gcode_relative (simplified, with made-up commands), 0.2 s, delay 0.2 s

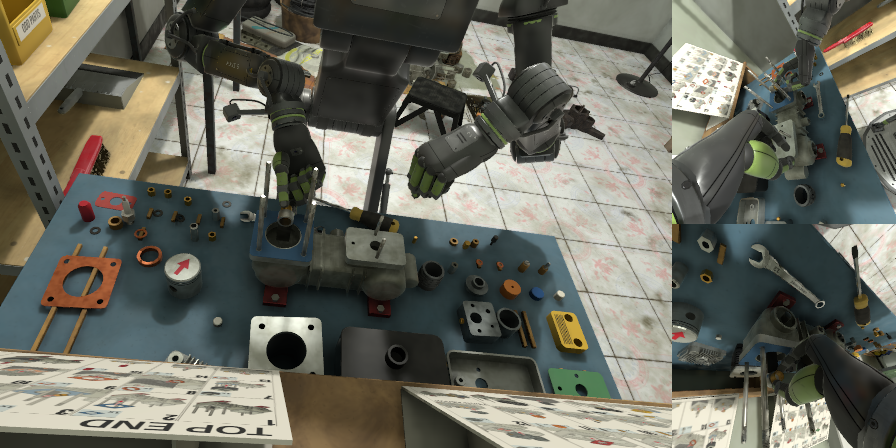R 404 -144 142, 100 2 -4, -5 47 -88, 4, tips 16 34 124, 18 61 126, 7 45 63, -10 42 56, -22 41 51. L 369 75 183, 0 0 -100, -31 95 0, 1, tips 15 -35 125, 16 -58 125, 7 -43 74, -10 -40 66, -21 -39 60. Base. Camera 892 -154 662, -66 13 -74, -1 98 18

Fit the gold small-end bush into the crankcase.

T1 G91 G1 X0.2 Y0.4 Z-0.1 A-6.3 B-0.1 C0.1 S0.0
T2 G91 G1 X0.0 Y0.0 Z0.0 A0.0 B0.0 C0.0 S1.2
